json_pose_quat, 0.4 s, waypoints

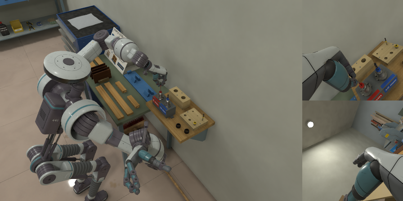R 109 -775 450, 2 -99 16, -97 2 23, 119, tips 21 -14 152, 30 130 154, 6 130 154. L 669 -178 201, 7 -3 -100, -93 36 -7, 0, tips 22 -47 153, 25 -69 155, 8 -55 79. Camera -142 -1095 1217, 45 57 -69, 78 -63 -1
{"right": {"position": [0.109, -0.775, 0.450], "rotation": [0.592, 0.513, -0.397, 0.479], "gripper": 0.119, "thumb": [0.021, -0.014, 0.152], "index": [0.030, 0.130, 0.154], "middle": [0.006, 0.130, 0.154]}, "left": {"position": [0.669, -0.178, 0.201], "rotation": [0.018, -0.563, 0.825, -0.031], "gripper": 0.000, "thumb": [0.022, -0.047, 0.153], "index": [0.025, -0.069, 0.155], "middle": [0.008, -0.055, 0.079]}}

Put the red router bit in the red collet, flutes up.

{"right": {"middle": [0.006, 0.130, 0.155]}, "left": {"position": [0.669, -0.178, 0.197], "thumb": [0.024, -0.055, 0.151], "index": [0.026, -0.060, 0.152], "middle": [0.008, -0.056, 0.078]}}
